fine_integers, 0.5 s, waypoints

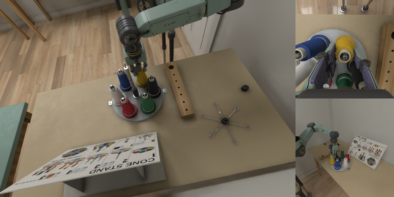R 502 -129 123, -19 0 -98, -1 100 0, 40. Base. Camera 973 -106 646, -50 -2 -87, 18 97 -13
50248,-12943,12320,74,-29455,6,3984,0,0,0

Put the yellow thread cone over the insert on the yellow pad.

50204,-12938,11879,75,-29459,8,5601,-15,1,0
